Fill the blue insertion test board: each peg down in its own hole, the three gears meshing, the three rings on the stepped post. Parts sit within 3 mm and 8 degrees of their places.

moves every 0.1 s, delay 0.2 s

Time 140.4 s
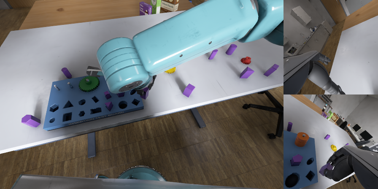C557 R497581307500600500549500587017t515531624i521563625m504563625e556513296 L371549302500600500587500451096t515512623i521394624m504394625e361532232

R492507498e495513502
hold
hold
hold
hold
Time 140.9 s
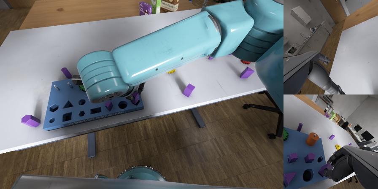C557 R490584305500600500548500588016t516531624i521563625m504563625e547522297 L371549302500600500587500451096t515512623i521394624m504394625e360532232

hold
R502500500500500499500
R503500500
R502501500
R501502500
R500504500
R500505500e500509501
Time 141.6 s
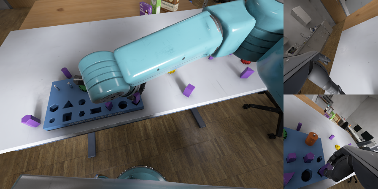C557 R491584305501600500548500588016t516531624i521563625m504563625e548522297 L371549302500600500587500451096t515512623i521394624m504394625e360532232

R500506500e500512501
R500506500e500511501
R500506500e500510501
R500506500e500508501
R500506500
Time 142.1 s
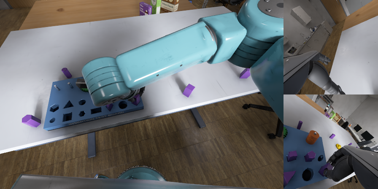C557 R491588305501600500548500588016t516531624i521563625m504563625e548526298 L371549302500600500587500451096t515512623i521394624m504394625e360532232

R500506500
R500506500
R500506500t501517495e500508500
R500506500500500499500e499510500
hold
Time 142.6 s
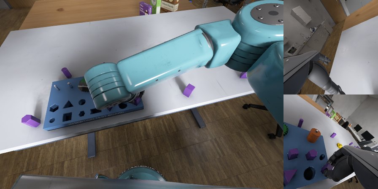C557 R491590305501600500548500588016t516531624i521563625m504563625e548529298 L371549302500600500587500451096t515512623i521394624m504394625e360532232

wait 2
Rt501509498i500495499m500497499
R501501500t501500500i500500501m500499500
R501500500t500499500i500501500m500501500
R500499500t500499500i500501500m500502500
R500499500t500499500i500502500m500503500
R501497500t500498500i500503500m500503500
R503491502t500497500m500503500
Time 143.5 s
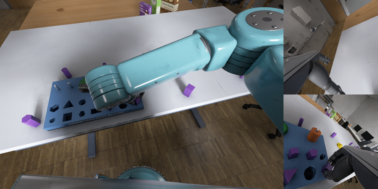C557 R491591305501600500548500588020t516528624i521564625m504564625e548531298 L371549302500600500587500451096t515512623i521394624m504394625e360532232

R508485506500501500500t500499500m500501500
R520483515500503500500t500494500i500506500m500506500e521475500
R534485525500506500500t500494500m500506500e530463497
R543491532500508500500e538472496
R546496534500508501500i500502500e543490496
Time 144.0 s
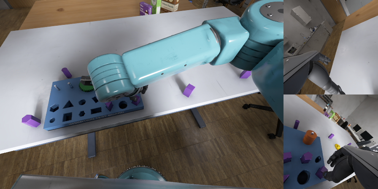C557 R494587307501600500549500587026t516526624i521567625m504567625e552526298 L371549302500600500587500451096t515512623i521394624m504394625e361532232

R547500534500508500500m500501500e541499495
R547500535500509500500e538499493
R547500534500509500500
R547500535500508500500
R547500535500508500500
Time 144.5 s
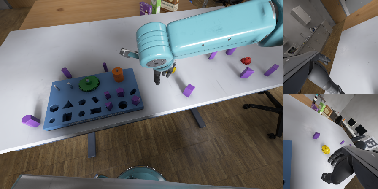C557 R519584325501600499562500578038t516520624i522573625m504573625e573519295 L371549302500600500587500451096t515512623i521394624m504394625e360532232

R547500534501508500500
R547500534501508500500e520501492
R547500534500509500500e514500494
R546500535501509500500e513506495
R546500534501508500500
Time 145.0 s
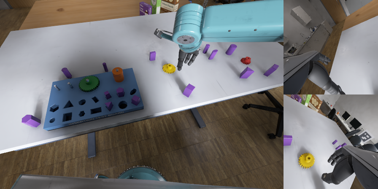C557 R541584341500600499572501570038t516520624i522573625m504573625e587521291 L371549302500600500587500451096t515512623i521394624m504394625e360532232

R547500534501508500500t499500500
R547500534501508500500
R547501534501508499500
R545501534501508499500
R540503530501507500500
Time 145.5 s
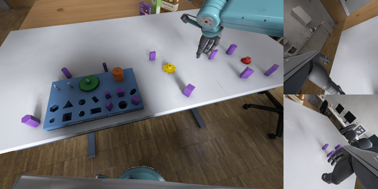C557 R568584361500600499583501556038t515520624i522573625m504573625e591524289 L371549302500600500587500451096t515512623i521394624m504394625e360532232

R532506525501506500500
R521508517501504500500
R511508510
R504505504
R501503501500500499500
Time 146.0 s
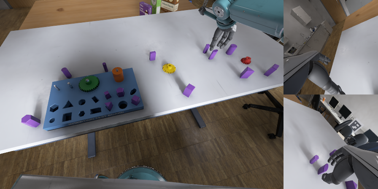C557 R587585374499600499589501547038t515520624i522573625m504573625e585529293 L371549302500600500587500451096t515512623i521394624m504394625e360532232

R499501500
hold
hold
hold
R501503499501499500500
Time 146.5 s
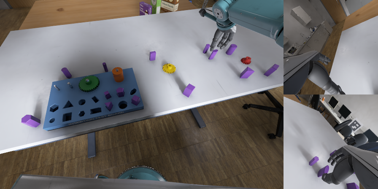C557 R589587376500600499589500546038t515520624i522573625m504573625e584531293 L371549302500600500587500451096t515512623i521394624m504394625e360532232

R502507498t500503500i500497500m500498500
R502513499500499500500t500506500i500495500m500495500
R501515500e498503500
R500511500t500505500i500495500m500495500e499502500
R500504500t500504500i500495500m500495500
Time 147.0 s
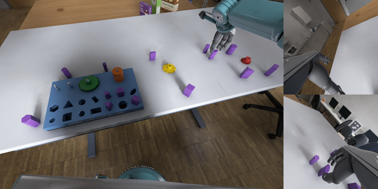C557 R589589375500600500588500547035t515521624i522571625m504572625e585532293 L371549302500600500587500451096t515512623i521394624m504394625e360532232

Ri499499500m500499500
Rt501510497i499495498m500498499
Rt502517495i499491497m500496498
Rt502518495i500489497m500494498
Rt501515496
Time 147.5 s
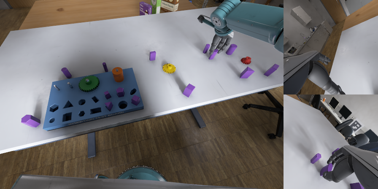C557 R589593375500600500588500547026t515526625i521567626m504567625e585532293 L371549302500600500587500451096t515512623i521394624m504394625e360532232

R498496499t500511497i499492498
R495487497500499500500
R485480491500498500500i499494498
R471479483500496501500
R460483477500495500500
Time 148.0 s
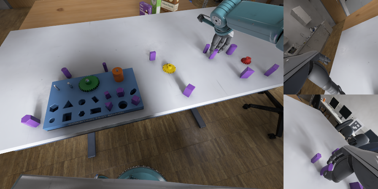C557 R588592375500600500588500547023t515528624i522564625m503568625e585531292 L371549302500600500587500451096t515512623i521394624m504394625e360532232

R455487473500495500500t501514496i499493498e505485496
R452491472500494500500t501516496i499491498m501493498e501488498
R451494471499494500500t501517495i499490497m501492497e496489500
R450498471499494500500
R450499471499494500500t501517495i499489497m501491497 L500500500
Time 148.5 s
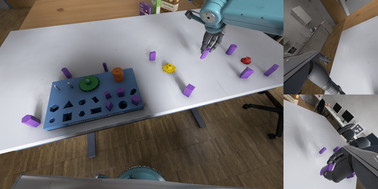C557 R568583363500600501583499555022t515528624i521564625m503568625e590524290 L371549302500600500587500451096t515512623i521394624m504394625e360532232

R450500471499494500500i499490497
R451500472499494501500
R451500472499494501500e479496507
R451500471499494500500e474495508
R451500471500494500500t500516495i499491497e470497508
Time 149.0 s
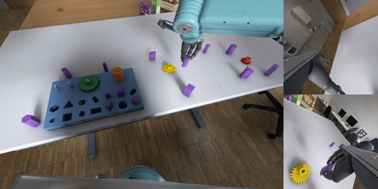C557 R542582349500600501577499564022t515529624i521564625m503567625e583522293 L371549302500600500587500451096t515512623i521394624m504394625e360532232

R450500471500494500500e467501508
R451500471499494500500e465501507
R451501471499494500500e464500505
R451501472500494500500e461498503
R452502472500494500500e459497501
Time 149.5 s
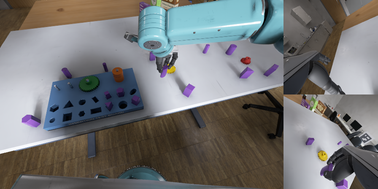C557 R519582335500600501570499571022t514528624i521564625m503567625e568521297 L371549302500600500587500451096t515512623i521394624m504394625e360532232

R456503474499495500500e462504500
R461503478499496500500
R470504483500497501500
R481504489500497501500
R490503494
